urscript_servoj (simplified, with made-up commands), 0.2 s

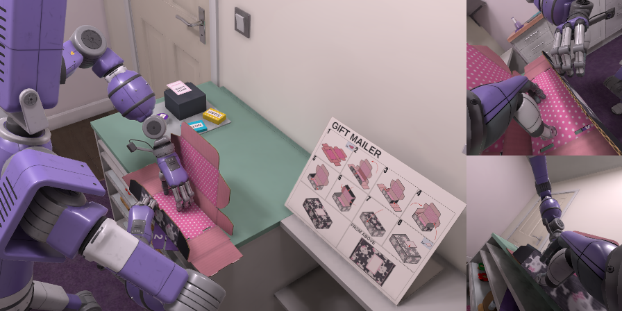R joints 76 48 -123 124 97 54 -60, 312 18 841, 49 61 -62, 38 48 79, 28, tips 15 25 125, 21 68 127, 4 69 126, -13 67 123. L joints 127 31 -140 105 -42 15 119, 420 52 817, -4 0 -100, -5 100 0, 64, tips 15 -10 124, 22 -91 126, 4 -87 124, -13 -92 121. Torso joints 422. Base. Camera -15 -875 1817, 45 63 -64, 82 -57 1
right: servoj([1.3331, 0.8326, -2.1452, 2.1729, 1.6906, 0.9510, -1.0401])
right: rq_move(180)
right: set_thumb([0.015, 0.025, 0.125])
right: set_index([0.021, 0.068, 0.127])
right: set_middle([0.004, 0.069, 0.126])
right: set_ring([-0.013, 0.067, 0.123])
left: servoj([2.2251, 0.5452, -2.4401, 1.8303, -0.7260, 0.2663, 2.0692])
left: rq_move(85)
left: set_thumb([0.015, -0.010, 0.124])
left: set_index([0.022, -0.091, 0.126])
left: set_middle([0.004, -0.087, 0.124])
left: set_ring([-0.013, -0.092, 0.121])
set_torso([0.422])
set_base([0.000, 0.000, 0.0000])

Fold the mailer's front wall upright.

right: servoj([1.2890, 0.8558, -2.1616, 2.2274, 1.6658, 0.9739, -1.0831])
right: rq_move(132)
right: set_thumb([0.015, 0.016, 0.124])
right: set_index([0.021, 0.078, 0.125])
right: set_middle([0.004, 0.079, 0.125])
right: set_ring([-0.012, 0.082, 0.121])
left: servoj([2.1763, 0.5588, -2.4236, 1.8043, -0.7289, 0.2739, 2.0420])
left: rq_move(61)
left: set_thumb([0.015, -0.003, 0.125])
left: set_index([0.021, -0.090, 0.126])
left: set_middle([0.004, -0.091, 0.125])
set_base([0.000, 0.000, -0.0002])
